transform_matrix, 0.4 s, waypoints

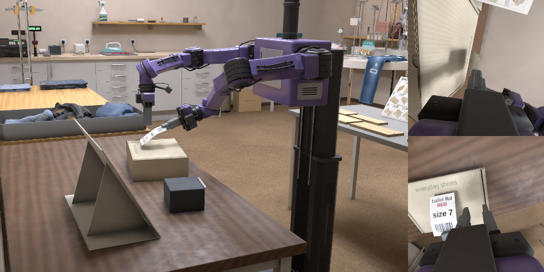R 594 -163 971, 0 0 -100, -10 -99 0, 30. L 544 -70 965, 94 4 -35, 35 1 94, 0. Base. Camera 1004 1721 1379, -32 -92 -24, -95 32 2
right matrix: 0.995 -0.100 0.000 0.594 -0.100 -0.995 0.003 -0.163 0.000 -0.003 -1.000 0.971; gripper: 0.030
left matrix: -0.038 0.345 0.938 0.544 0.999 0.012 0.036 -0.070 0.001 0.938 -0.345 0.965; gripper: 0.000
base: 0.000 0.000 0.000

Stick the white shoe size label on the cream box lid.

right matrix: 0.995 -0.100 0.000 0.602 -0.100 -0.995 0.003 -0.139 0.000 -0.003 -1.000 0.965
left matrix: -0.034 0.344 0.938 0.545 0.999 0.010 0.033 -0.069 0.002 0.939 -0.345 0.944; gripper: 0.001
